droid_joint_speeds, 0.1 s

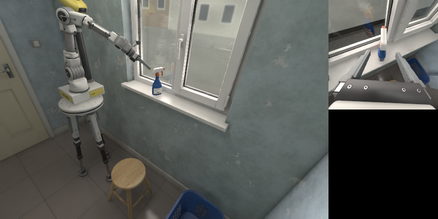R joints -3 5 26 113 -131 -29 -69, 445 334 1275, 37 65 -67, 87 -49 0, 75. Torso joints 390. Camera 1189 -481 1616, -48 69 -55, 80 60 6

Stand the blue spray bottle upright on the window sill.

done
